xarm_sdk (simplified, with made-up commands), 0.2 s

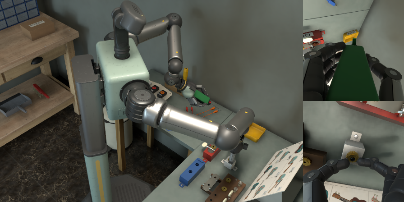R 551 -257 53, 0 1 -100, 61 80 1, 13, tips 0 -16 129, 23 97 133, 0 15 131, -23 97 133. L 504 43 214, 76 -23 -60, 60 60 53, 36, tips 0 26 144, 23 -24 146, 0 -27 146, -23 -24 146. Base. Camera -156 -1132 1346, 22 72 -66, 96 -28 2
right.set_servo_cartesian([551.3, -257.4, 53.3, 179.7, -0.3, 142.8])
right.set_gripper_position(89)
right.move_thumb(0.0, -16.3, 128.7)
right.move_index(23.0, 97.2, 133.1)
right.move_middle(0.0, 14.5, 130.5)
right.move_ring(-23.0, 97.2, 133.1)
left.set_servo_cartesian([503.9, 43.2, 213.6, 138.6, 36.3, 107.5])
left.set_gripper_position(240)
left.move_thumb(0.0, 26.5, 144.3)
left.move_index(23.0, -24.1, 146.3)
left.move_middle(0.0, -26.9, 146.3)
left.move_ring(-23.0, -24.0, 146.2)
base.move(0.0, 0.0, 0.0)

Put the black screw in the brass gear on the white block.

right.set_servo_cartesian([550.6, -256.7, 57.7, 179.7, -0.3, 142.8])
right.set_gripper_position(93)
right.move_thumb(0.0, -17.0, 128.8)
right.move_index(23.0, 101.2, 130.2)
right.move_middle(0.0, 14.1, 130.4)
right.move_ring(-23.0, 101.2, 130.2)
left.set_servo_cartesian([503.6, 43.5, 214.2, 138.7, 36.3, 107.5])
left.set_gripper_position(142)
left.move_thumb(0.0, -5.3, 130.4)
left.move_index(23.0, -7.5, 141.2)
left.move_middle(0.0, -8.0, 141.2)
left.move_ring(-23.0, -7.5, 141.2)
base.move(-0.1, 0.0, 0.0)
